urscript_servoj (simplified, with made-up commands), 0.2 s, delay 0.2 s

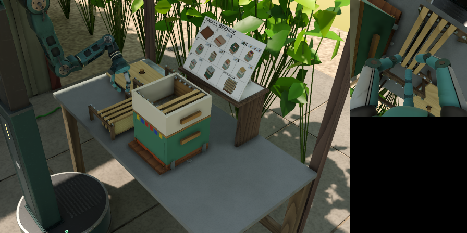R joints 3 4 104 -56 -99 -106, 394 -147 231, 0 -26 -97, 3 97 -26, 36, tips 0 -26 152, 23 13 153, -23 13 153. Torso joints 832. Base. Camera -522 -1620 1360, 52 61 -61, 77 -64 1
servoj([0.0600, 0.0683, 1.8145, -0.9743, -1.7224, -1.8419])
rq_move(193)
set_thumb([0.000, -0.026, 0.152])
set_index([0.023, 0.013, 0.153])
set_middle([-0.023, 0.013, 0.153])
set_torso([0.832])
set_base([0.000, 0.000, 0.0000])

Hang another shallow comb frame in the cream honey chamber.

servoj([-0.0976, 0.0245, 1.5965, -0.9291, -1.6959, -1.5341])
set_index([0.023, 0.013, 0.152])
set_base([0.000, 0.000, 0.0002])
